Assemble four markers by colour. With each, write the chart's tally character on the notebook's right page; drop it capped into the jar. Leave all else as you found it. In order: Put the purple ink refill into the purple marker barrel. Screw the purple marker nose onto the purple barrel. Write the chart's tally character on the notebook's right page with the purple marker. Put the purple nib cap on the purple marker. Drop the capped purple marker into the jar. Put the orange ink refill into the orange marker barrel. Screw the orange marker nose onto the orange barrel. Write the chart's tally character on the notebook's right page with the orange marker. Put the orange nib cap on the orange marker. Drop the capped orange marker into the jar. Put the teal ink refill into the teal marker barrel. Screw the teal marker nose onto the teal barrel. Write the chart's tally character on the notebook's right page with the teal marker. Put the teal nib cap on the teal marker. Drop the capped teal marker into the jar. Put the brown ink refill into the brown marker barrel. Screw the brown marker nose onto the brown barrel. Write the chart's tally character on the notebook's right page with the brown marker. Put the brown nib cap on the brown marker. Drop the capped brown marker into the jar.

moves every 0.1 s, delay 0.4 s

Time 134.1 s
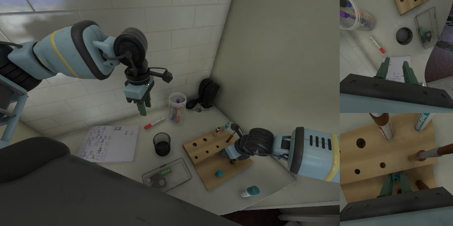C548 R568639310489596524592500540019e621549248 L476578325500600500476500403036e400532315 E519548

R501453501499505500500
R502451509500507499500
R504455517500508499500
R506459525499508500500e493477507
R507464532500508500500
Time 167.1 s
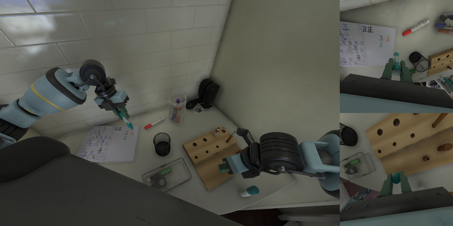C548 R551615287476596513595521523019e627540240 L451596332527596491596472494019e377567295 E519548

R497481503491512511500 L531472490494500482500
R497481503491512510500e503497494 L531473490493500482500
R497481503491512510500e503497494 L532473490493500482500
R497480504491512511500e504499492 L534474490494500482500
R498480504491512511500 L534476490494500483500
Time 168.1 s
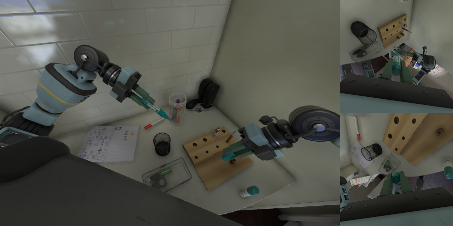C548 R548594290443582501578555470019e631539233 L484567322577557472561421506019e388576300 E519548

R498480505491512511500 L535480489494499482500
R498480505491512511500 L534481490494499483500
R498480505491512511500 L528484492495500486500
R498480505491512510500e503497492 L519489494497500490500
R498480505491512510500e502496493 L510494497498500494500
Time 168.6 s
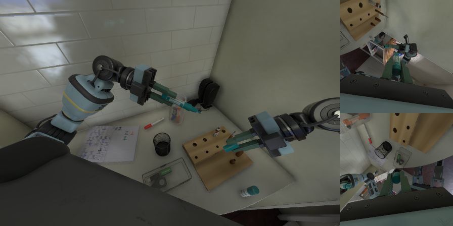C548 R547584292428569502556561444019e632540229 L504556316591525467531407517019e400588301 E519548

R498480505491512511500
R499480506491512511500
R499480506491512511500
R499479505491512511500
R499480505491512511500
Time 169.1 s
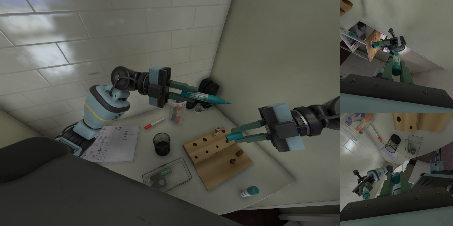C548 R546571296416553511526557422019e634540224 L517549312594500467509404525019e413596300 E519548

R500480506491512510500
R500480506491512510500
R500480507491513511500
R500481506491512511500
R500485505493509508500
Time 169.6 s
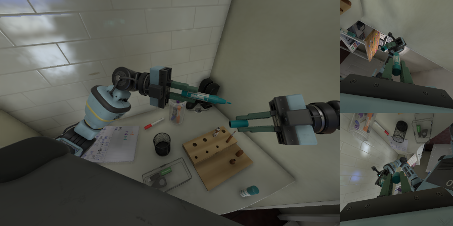C548 R546561298410538522498547412019e635540220 L517549312594500467509404525019e412596300 E519548

R500489504495507506500
R500494502
hold
R500500500500500500500
hold
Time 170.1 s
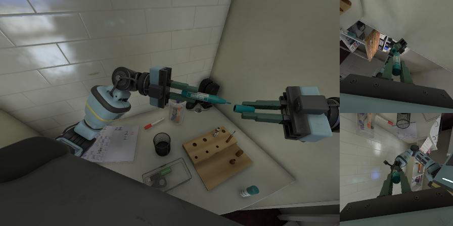C548 R546551302410526536472529409019e636539217 L517549312594501467509403525019e412596300 E519548

hold
L504500497500499500500
L510499493500498499500
L516499492
L520500492
L518500494
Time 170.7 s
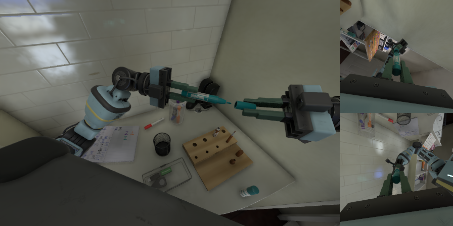C548 R546550302411525538468526409019e636539216 L517549312594501467509404525019e412596300 E519548

L514500495
L513500496
L513500496
L513500495
L513500494e508499504
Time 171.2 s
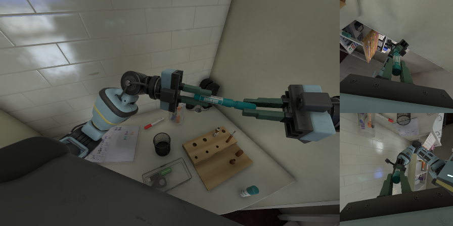C548 R546550302411525538468526409019e636539216 L526549308595500468508403525019e417597301 E519548

Re499495505 L511500494e506499504
L508500495
L501500497
L495500499
L494500501
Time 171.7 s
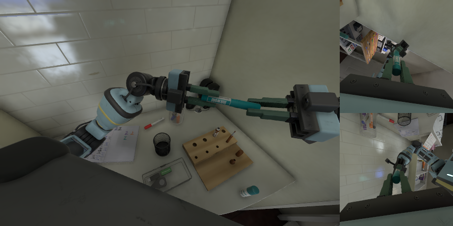C548 R548549302411524539467526409019e636539214 L530549307595500469508403525019e421596302 E519548

L495500501
hold
hold
hold
hold
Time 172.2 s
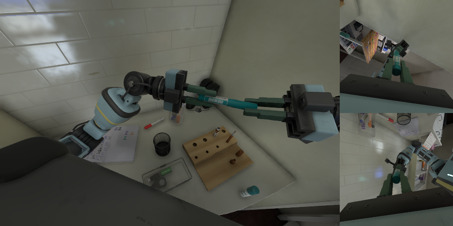C548 R546549302411524539468526409019e636537216 L527549308595500468508403525019e419596302 E519548

hold
L498499501
hold
L498500501
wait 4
R500500500
hold
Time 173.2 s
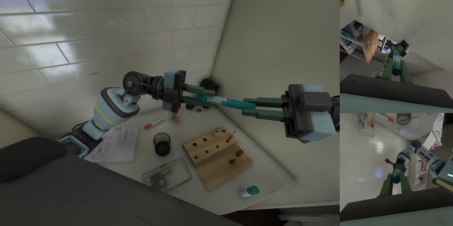C548 R545549302411524539468526409019e636537216 L527549308595500468508403525019e418596302 E519548

hold
hold
R500500500500500500500
hold
hold
hold
R500500500500500500510
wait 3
R503500499 L498500501
R513500496 L490500505500500501500
R521502493500499498495 L483502510501500503500
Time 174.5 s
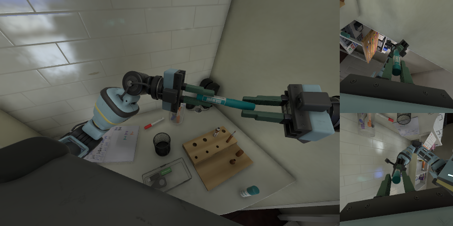C548 R545549302411524539468526409029e636537216 L527549308595500468508403525019e418596302 E519548

R521506495503495495500 L485506517504499509500
R516511499506491492500 L490508523506499514500
R511515504507490489500 L494509526507499517500
R507517506507489488500 L496511526507499518500
R505517506508488487500 L496510526507499518500
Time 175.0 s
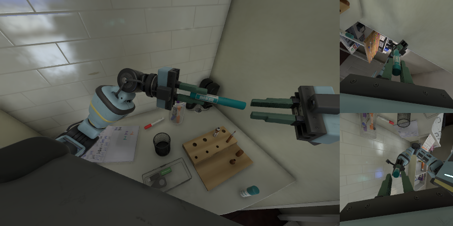C548 R551550300411526538469528409024e637538212 L522549311595504468512404524019e415595302 E519548

R505517506508488487500 L496510526507499518500
R505517506508489487500e495496518 L495510526508499518500
R505518507508489487500e495494517 L495510526508499518500
R505517507508488487500 L495509526508499518500
R506517507508488488500 L495509526508499517500
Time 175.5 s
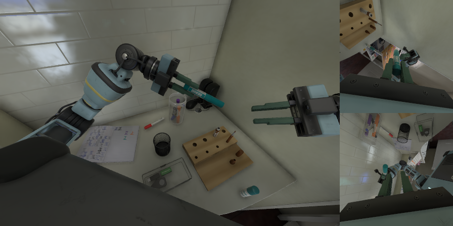C548 R556558302412541524496544410024e636539218 L519554325589537473542410512019e413580311 E519548

R506517507508488488500 L494509526507499517500
R506517507508489487500 L494509526507499518500
R506517507508489487500 L494508526508499518500
R507517507508488487500 L494508527508498518500
R507517507508488487500 L494507527508498518500
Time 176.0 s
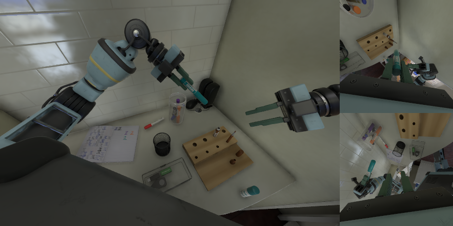C548 R559568306420558513527554420024e633537227 L516560339571568482569428501019e419566319 E519548

R506517508508488487500 L493507527508499518500
R506517508509488487500e493495513 L493507526508499518500
R507517508509489488500e494494510 L493507526508499517500
R507516508508489488500 L493507527508499517500
R507516508508488487500 L494506526507499517500
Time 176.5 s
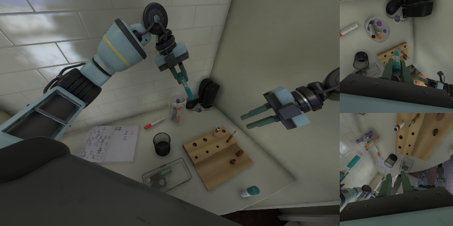C548 R563578310436577506559554440024e629536236 L512564355541591495591459494019e430550323 E519548

R507517509508488487500 L495505521506499514500
R508516509508489487500 L496502515505500510500
R507516508508489487500 L498501508503500505500
R506515509509488487500
R506515509508488488500
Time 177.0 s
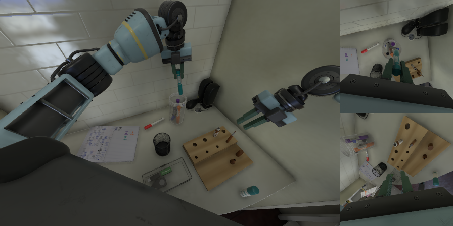C548 R567587315455589506582544465024e625534242 L508568369511599508599489492019e443540323 E519548

R507515509508488488500 L500500500500500500500
R507516509508488487500
R507516508508489487500
R506516507509489488500e496497505
R504516505508489488500
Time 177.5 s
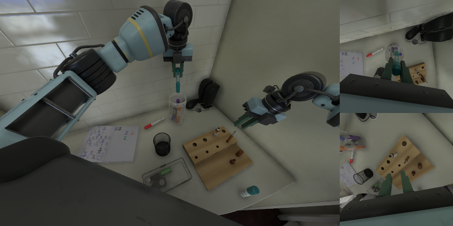C548 R571595319473596512595528487024e623534246 L508568371507599511600494492019e445539323 E519548

R502512503507491490500
R501508501505494493500
R501504500502497497500
hold
R501500500500500500500
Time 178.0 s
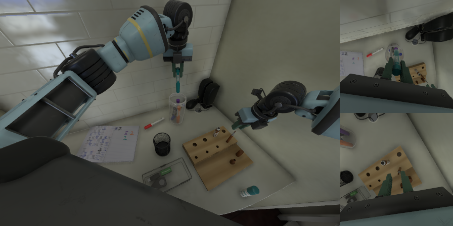C548 R573604323492597523599505511024e620533249 L508568371507599511600494492019e445539323 E519548

hold
R500500500
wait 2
R500512499 L493506498497500502500
R500524499 L487512497495500504500
R500526499500500499500 L489516499496500503500e494500501
R500521500 L496517500
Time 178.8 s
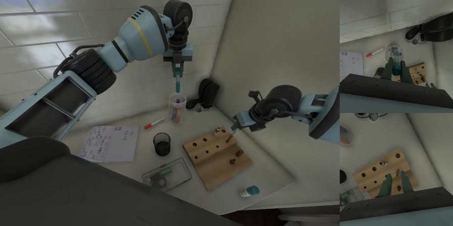C548 R574605323496597525599501515024e620533249 L508568371507599511600494492019e445539323 E519548

R500513500 L500526501
L502539502
R500501500 L502545503
L501542502
L501529501
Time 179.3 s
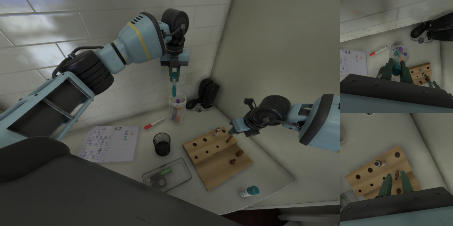C548 R574616323496597525599500515024e620539251 L504576371503600506600497492019e443542323 E519548

L500515501
L500505500
hold
L500500500
R500500500500500500475 L500500500499500500513
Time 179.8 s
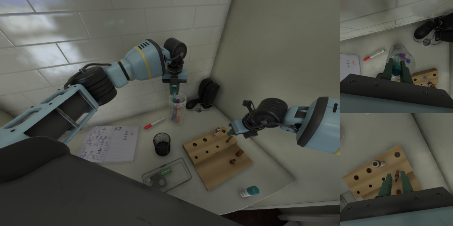C548 R574617323496597525599500515024e620539251 L505595372503600506600498492019e442550323 E519548

hold
hold
hold
R500498500 L500498500
R500488500 L500490500499500501500
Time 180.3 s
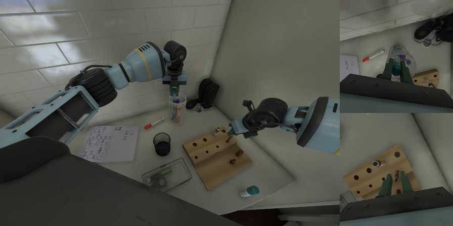C548 R574617323496597525599500515016e620539251 L505597372503600505600498492019e442551323 E519548

R500476500 L500482499497500502500
R498462501 L500477499497500502500
R494454504e497477500 L499478498497498502504
R483457513e488477510 L494485491498492501500
R472468520e479484521 L488493481499485500500
